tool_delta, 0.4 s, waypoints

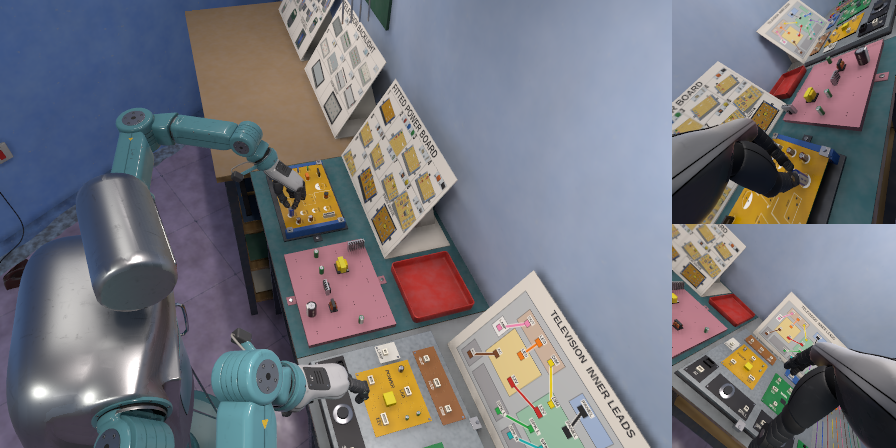R 5 796 296, 0 100 0, 96 0 28, 96, tips 15 -12 123, 21 106 124, 4 106 125. L -89 990 903, 4 100 -1, -97 4 24, 0, tips 15 -36 125, 17 -55 126, 7 -43 74. Base. Camera 1916, 3 76 65, 100 -3 0

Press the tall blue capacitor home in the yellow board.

R500500500 L500500503t500494500i500503500m500500500 B500500500
